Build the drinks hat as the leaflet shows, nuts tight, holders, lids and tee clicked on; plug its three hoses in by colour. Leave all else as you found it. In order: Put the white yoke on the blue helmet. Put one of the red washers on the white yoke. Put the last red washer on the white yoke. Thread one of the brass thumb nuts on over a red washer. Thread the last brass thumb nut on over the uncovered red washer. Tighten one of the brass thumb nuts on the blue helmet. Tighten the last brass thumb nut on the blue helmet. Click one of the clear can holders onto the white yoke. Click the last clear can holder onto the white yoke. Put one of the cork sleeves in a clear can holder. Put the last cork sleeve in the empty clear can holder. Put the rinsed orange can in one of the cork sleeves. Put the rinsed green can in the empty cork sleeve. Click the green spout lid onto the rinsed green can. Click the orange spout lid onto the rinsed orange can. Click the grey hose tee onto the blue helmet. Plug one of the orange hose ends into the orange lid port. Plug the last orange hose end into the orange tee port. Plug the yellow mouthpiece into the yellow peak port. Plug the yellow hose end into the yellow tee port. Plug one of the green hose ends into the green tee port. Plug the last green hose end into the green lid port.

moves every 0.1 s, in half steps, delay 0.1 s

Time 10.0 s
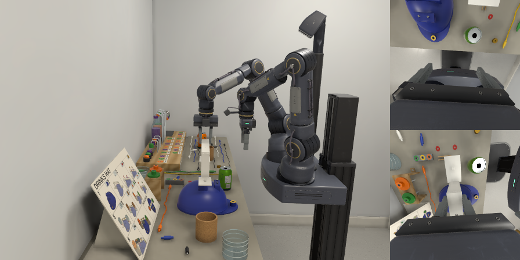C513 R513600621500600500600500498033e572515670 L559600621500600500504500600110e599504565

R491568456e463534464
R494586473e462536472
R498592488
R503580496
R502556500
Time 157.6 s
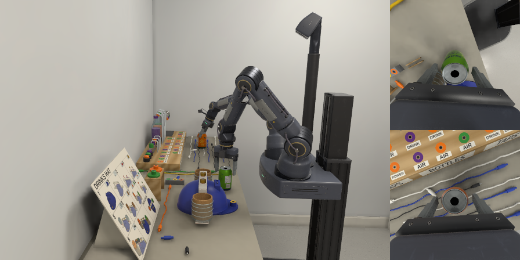C513 R511639828461591513530499595085e583558765 L540640639500600501584500446085e556523589

hold
R502496498500500500497 L500498498500500500497
R502496498500500500496 L500498498500500500496
hold
R500496498500500500497 L502498498500500500497
hold
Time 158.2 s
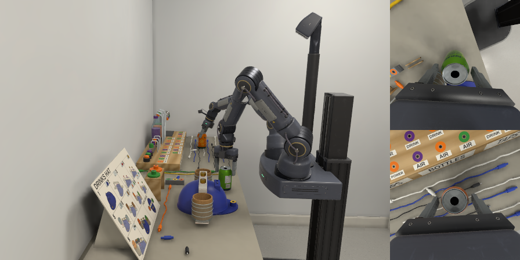C513 R512639828461591513530500595081e583559765 L540640639500600501584500447081e556523589

R500498498500500500497 L502498498500500500497
hold
R503498496500500502497 L502500498500500500497
hold
R502496498500500500497 L501500496500500502497
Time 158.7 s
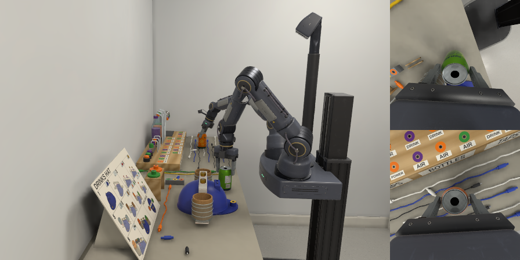C513 R511640828461591512530500595072e583559765 L540640639501600500584500446072e556523589

hold
R502498498500500500497 L502498498500500500497
hold
R502496498502500500497 L502498498500500500497
hold
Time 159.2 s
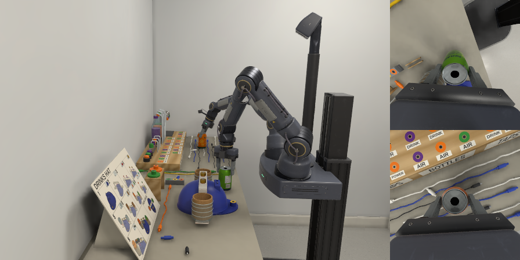C513 R511639828461591512530500595066e583559765 L540640639500600500584500446066e556523589

hold
hold
hold
R502482498 L502480498
R502464498 L504462499
R503446496 L512456498
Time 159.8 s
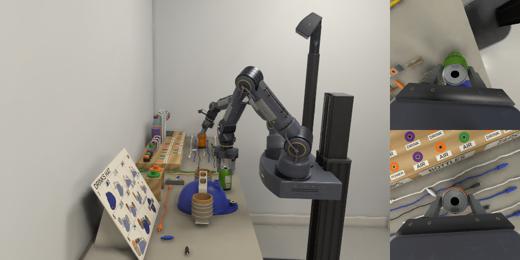C513 R511639828461591513530499595065e583558765 L540639639500600500584500446064e557522589

R500440498 L523460498
R500450498 L539464498
R502460498 L551468498
R503478496 L551474496
R502490498 L541480496
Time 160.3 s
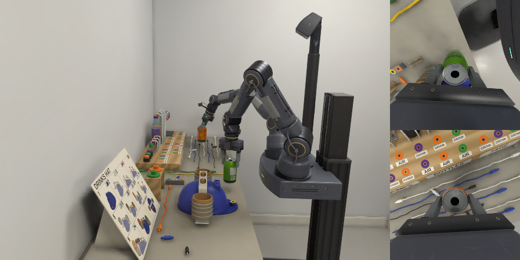C513 R511626828461591513530499595065e584553763 L547629639500600500584500446064e565516585

L523488498
L509496497
hold
hold
B500501500
B500509500
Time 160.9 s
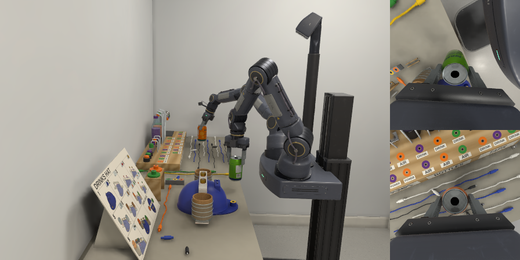C513 R511626828461591513530499595065e584552762 L552627639500600500584500446064e569514584

B499523500
B499539500
L502498490502498500500 B498550500
B498556500
B498557499
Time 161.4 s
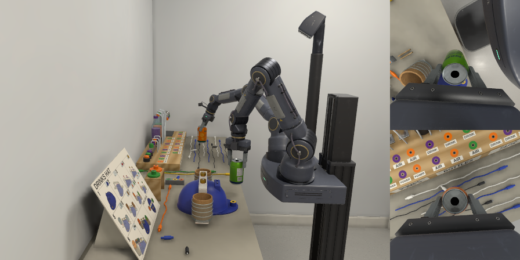C513 R511625814461591513530499595065e584551748 L552627624500600500585500447064e569514569

B499550499
L502500502 B499537500
B499523501
hold
hold
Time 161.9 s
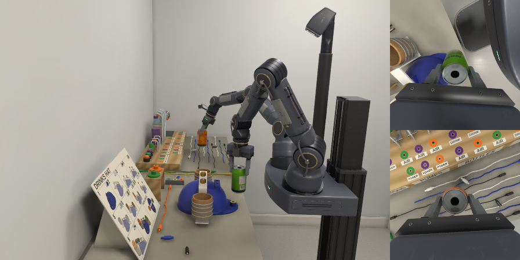C513 R511625791461591513530499595065e583553726 L552627601500600501585500447064e568514547

hold
hold
hold
hold
hold
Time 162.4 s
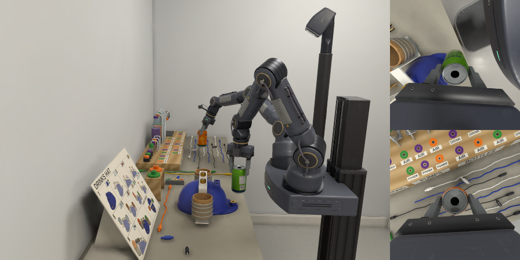C513 R511626792461591513530499595065e583552726 L552627602500600500585500447064e569514547

hold
R502488472500496500500 L515498480
R501476443500492500500 L531500460
R500462413500486500500 L546498442
R499458394500484500500 L550498439
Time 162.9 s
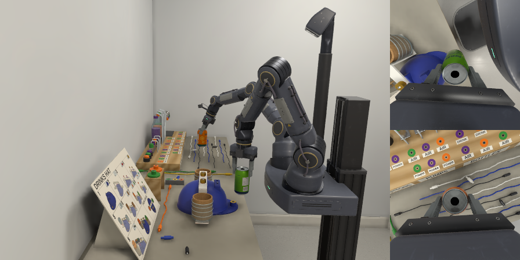C513 R511623784461591511526499596065e585547724 L556627597500600500585500447064e571513544

R499454380500482500500 L545500446
R499452378500480500500 L533500459
R497452376500480500500 L518500477
R497452376498480500500 L507498491
R499452376498480500500
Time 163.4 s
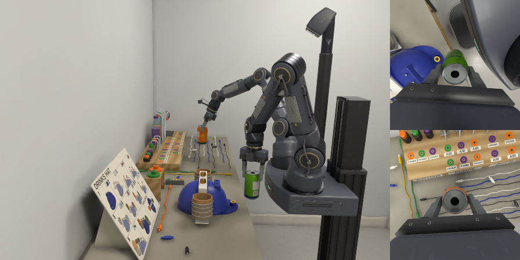C513 R511611754459591505510499600065e593527711 L564627587500600501585500447064e581510537

R500454374500480500500
R499460376500480500500 L502500498
R498464374498480500500
R498470370498480500500
R500478372500480500500
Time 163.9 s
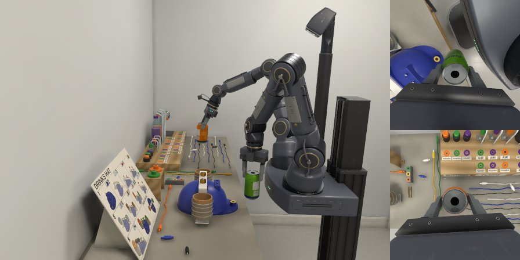C513 R510601721459591497492499600065e601515698 L564627587500600500585500447064e581510537

R499486368500478500500
R500492370498478500500
R499496368498480500500
R499496368500480500500
R501498368500478500500
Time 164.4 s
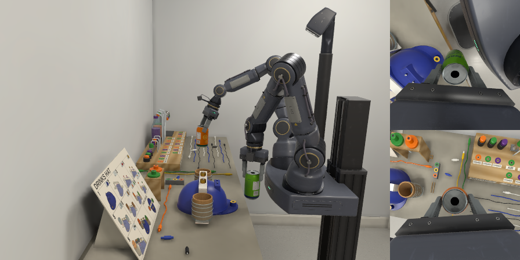C513 R510599687460591490474499596065e604511692 L564627587500600500585500447064e581510537

R500498370500478500500
R501500368498480500500
R499498368498480500500e464506498
R498498370500480500500e456508497
R500498370500478500500
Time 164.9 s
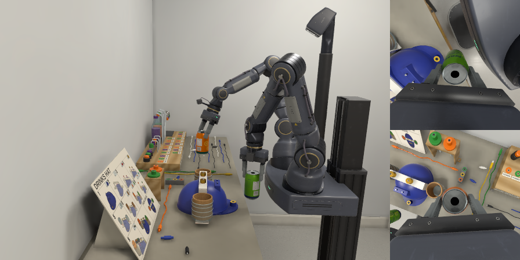C513 R510598654463591483456499590065e599511689 L564627587500600500585500447064e581510537

R501500366500478500500
R501498368500478500500
R500498370498480500500
R500498370498480500500
R500498370500480500500
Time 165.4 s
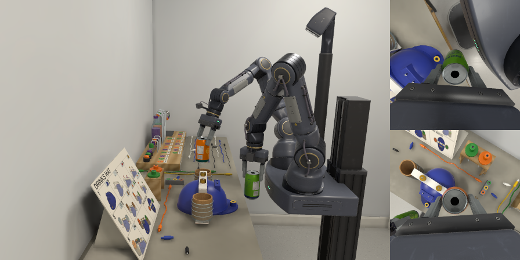C513 R510599619467591476440500580065e584513684 L564627587500600500585500447064e581510537

R500498372500478502500
R500498370498478502500
R500500370498480500500
R500500372500480500500e439532427
R502500373500480500500
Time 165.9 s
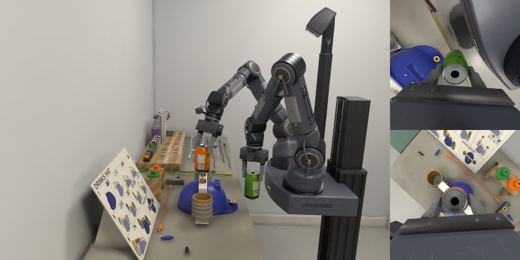C513 R510599586473591470426500567065e567518668 L564627587500600500585500447064e581510537

R501506377500480502500
R502512387498482502500
R502522411498484502500
R500530439498490500500
R501536468500494500500
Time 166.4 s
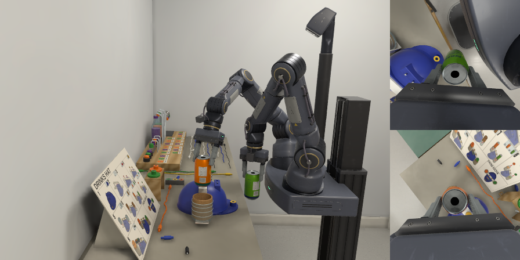C513 R510603557478591466416500555065e556527647 L564627586500600500585500447064e581510537

R502536488
R502522500
R502508502
hold
hold
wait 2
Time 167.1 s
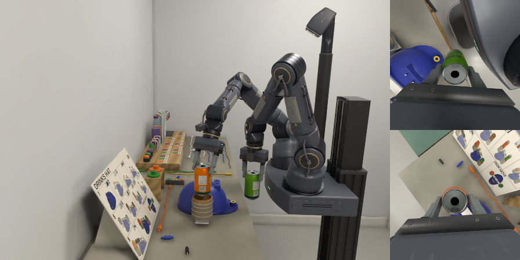C513 R510609554478591466415500553065e553531643 L564627586500600500585500447064e581510537

R503498505 L502498502
L501498504
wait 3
R502502500
R502506500
R504510503
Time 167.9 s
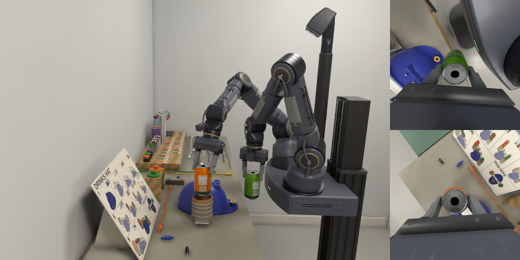C513 R510609554478591466415500553065e553531643 L564627587500600500585500447064e581510537

R504510503
R502510502
R502510500
R504512501
R504512501
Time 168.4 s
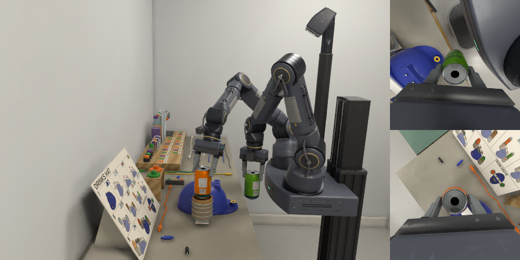C513 R510612555478591466415500553065e553532642 L564627587500600500585500447064e581510537

R502510502
R502510502
R502510502
hold
R502500500
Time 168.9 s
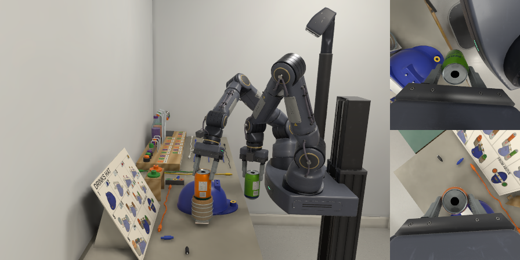C513 R510615555478591466415500553065e552533642 L564627587500600500585500447064e581510537

hold
hold
R502518500
R502538500
R503556505500500500500e483524493 L502500500
R505564507
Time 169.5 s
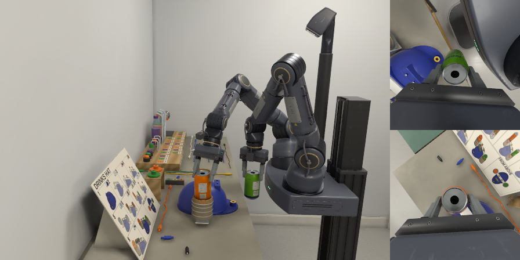C513 R510618554478591465415500553065e551533641 L564627587500600500585500447064e581510537

R505560507
R505554507
R504542503
R504532503
R504524503
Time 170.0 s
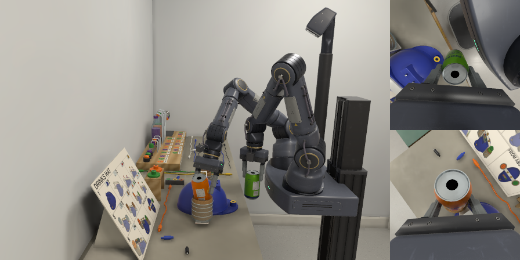C513 R510630554477591465415499553065e549538639 L564627587500600500585500447064e581510537

hold
hold
R502504502500500498497
R502504502500500498496
R502502502502500500508
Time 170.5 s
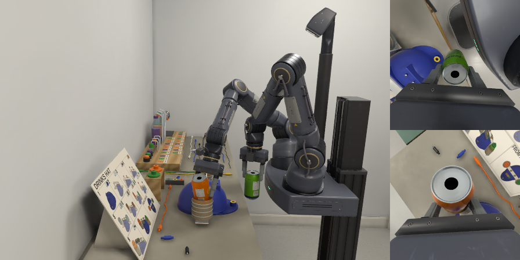C513 R510632554478591465415500553064e548539638 L564627587500600500585500447064e581510537

hold
hold
R502500500500500500517
hold
hold
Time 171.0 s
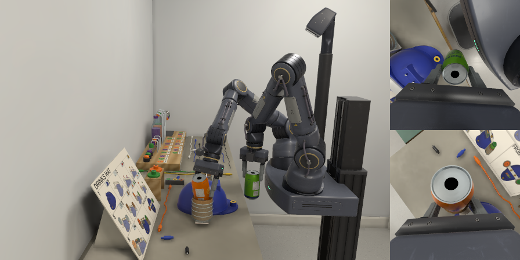C513 R511633555478591466415500553074e548539638 L564627587500600500585500447064e581510537

hold
R500496500
R499482496
R495466491
R492458489507500495500
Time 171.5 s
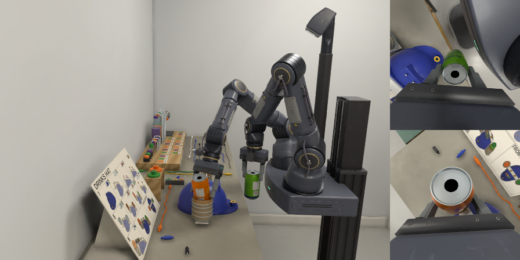C513 R510632554478591465415500553080e548539638 L564627587500600500585500447064e581510537

R492462489516502490500
R492466487525502482500
R494470485532500479500
R494476487530500478500
R499482492525500484500
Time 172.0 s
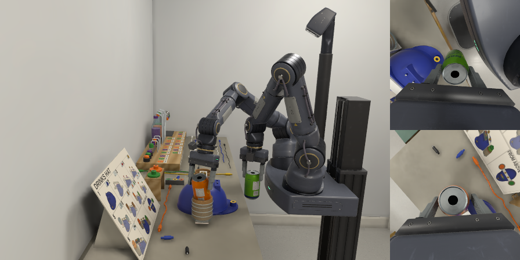C513 R507622551488597481416501554080e548543629 L564627587500600500585500447064e581510537

R500490498513500492500
hold
R502498502500500500500
hold
R502498502
hold
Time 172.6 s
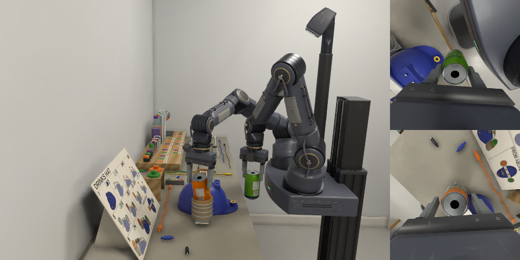C513 R507620549496600492415501553080e548548621 L564627587500600500585500447064e581510537

R503492507497500504500
R505488509495500503497
R505490507497500504500
hold
hold
